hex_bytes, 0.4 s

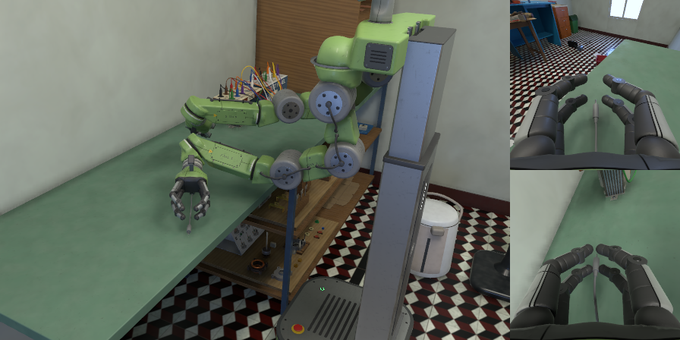R -183 654 1667, -2 57 82, 92 33 -21, 3, tips 18 -10 146, 18 10 146, -18 13 147, -18 -11 147. L -158 676 1106, 5 33 -94, -100 0 -6, 22, tips 18 19 147, 18 -19 147, -18 -19 147, -18 19 147. Base. Camera 742, 1 44 90, 100 -3 0

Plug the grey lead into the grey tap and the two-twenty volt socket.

81B7FE7BF79F7948E1F9A8008008008008008008007D87FC8008117F678080D77383885D7F2D39800800800800800800800800800800800800800800800
